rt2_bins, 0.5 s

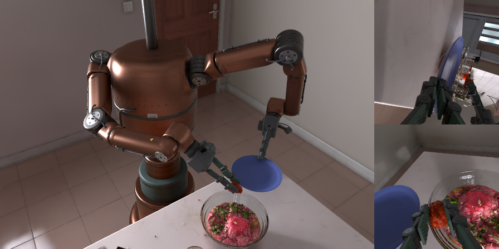R 449 467 166, 5 78 -62, 100 -7 -1, 27. L 207 551 109, 91 -11 -40, 40 -5 92, 4. Camera 1181 533 947, -77 -25 -59, -29 96 -2

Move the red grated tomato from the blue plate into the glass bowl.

0 173 109 96 127 127 112 205 128 128 128 128 128 128 254
